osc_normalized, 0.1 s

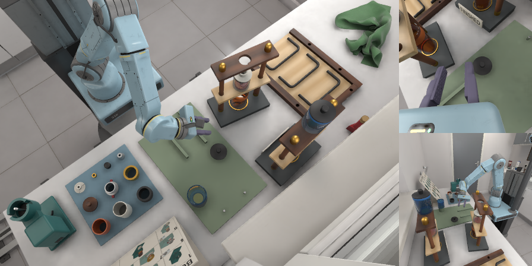R 564 171 153, 40 72 -56, 87 -49 0, 33. Base. Camera 853 -21 1055, -31 18 -93, 61 79 -5

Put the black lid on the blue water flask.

[0.060, -0.037, -0.121, 0.006, -0.013, -0.009, -0.07, 0.000, 0.000, 0.000]
